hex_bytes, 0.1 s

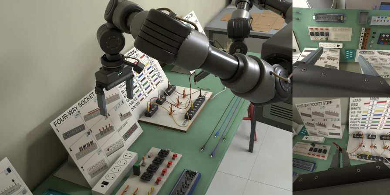R 187 714 1422, -76 64 8, 11 0 99, 8. L -116 569 984, 0 100 0, -62 0 -78, 110. Base. Camera 998, -2 49 87, 100 5 0

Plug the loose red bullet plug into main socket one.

7BD7F183D800800800FFF800800800800800800000800800800
